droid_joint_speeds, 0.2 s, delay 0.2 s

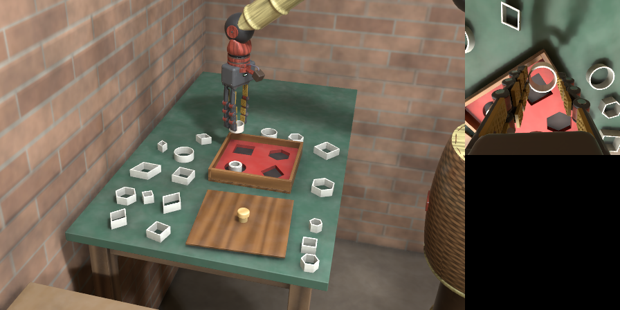R joints 9 48 21 60 -1 51 14, 767 -123 894, 0 -1 -100, -39 -92 1, 43. Torso joints 281. Base. Camera 269 1236 1601, 30 -81 -50, -93 -36 2

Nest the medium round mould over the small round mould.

[-0.28, -0.21, 0.14, 0.27, 0.00, -0.18, -0.32, 0.72, 0.000, 0.000, 0.000, 0.00]
